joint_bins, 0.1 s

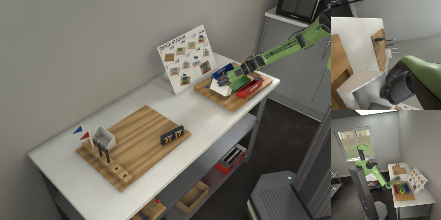R joints -26 45 105 -13 -7, 442 -393 973, 58 -46 -68, 74 64 20, 0, tips 16 41 124, 21 53 125, 5 52 124, -13 49 122. Torso joints 877. Base. Camera 980 853 1917, -13 -75 -65, -98 18 0

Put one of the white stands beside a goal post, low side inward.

129 126 129 125 124 0 128 128 128 128 128 128 128 128 128 128 128 128 128 128 128 128
